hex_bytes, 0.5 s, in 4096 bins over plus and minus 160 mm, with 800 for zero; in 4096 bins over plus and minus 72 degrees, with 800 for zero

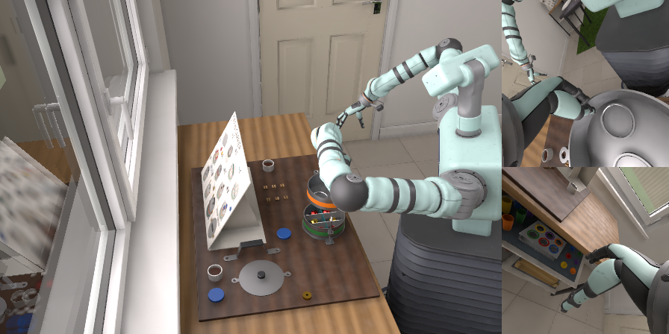R 376 1087 1687, 0 100 -1, -100 0 5, 81, tips 13 -10 103, 18 89 104, 3 90 105. L 245 965 1189, -10 99 -12, -68 -16 -72, 0, tips 14 -36 104, 18 -43 104, 3 -42 105. Base. Camera 1954, -3 61 80, 100 4 0

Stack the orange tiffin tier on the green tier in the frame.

8008008008008008000008008008008008008008008008007D66E2AF28087D98D2FFF800800800800800800800800800800800800
